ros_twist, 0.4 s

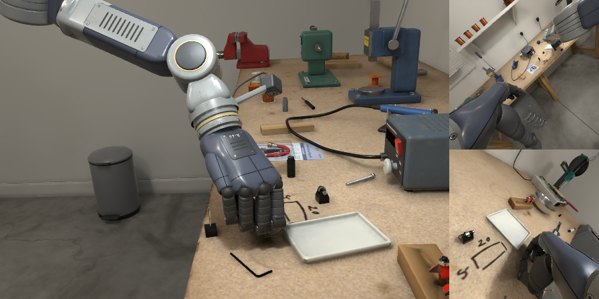R 443 -713 -1, -1 -4 -100, -23 -97 4, 0, tips 17 36 106, 19 54 108, 7 43 72, -10 40 64, -22 39 58. L 485 -80 280, -3 -8 -100, -51 86 -6, 96, tips 15 12 123, 21 -106 124, 4 -106 125, -13 -107 122, -28 -104 102. Camera 106 -1069 298, 59 73 -35, 76 -65 -7

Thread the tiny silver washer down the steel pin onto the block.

right_twist: {linear: {x: -0.001, y: -0.001, z: 0.006}, angular: {x: 0.00, y: 0.00, z: 0.00}}
right_gripper: {position: 0.000}
right_thumb: {thumb_x: 0.000, thumb_y: 0.000, thumb_z: 0.000}
right_index: {index_x: 0.000, index_y: 0.000, index_z: 0.000}
right_middle: {middle_x: 0.000, middle_y: 0.000, middle_z: 0.000}
right_ring: {ring_x: 0.000, ring_y: 0.000, ring_z: 0.000}
right_little: {little_x: 0.000, little_y: 0.000, little_z: 0.000}
left_twist: {linear: {x: 0.000, y: 0.000, z: 0.000}, angular: {x: 0.00, y: 0.00, z: 0.00}}
left_gripper: {position: 0.096}
left_thumb: {thumb_x: 0.000, thumb_y: 0.000, thumb_z: 0.000}
left_index: {index_x: 0.000, index_y: 0.000, index_z: 0.000}
left_middle: {middle_x: 0.000, middle_y: 0.000, middle_z: 0.000}
left_ring: {ring_x: 0.000, ring_y: 0.000, ring_z: 0.000}
left_little: {little_x: 0.000, little_y: 0.000, little_z: 0.000}
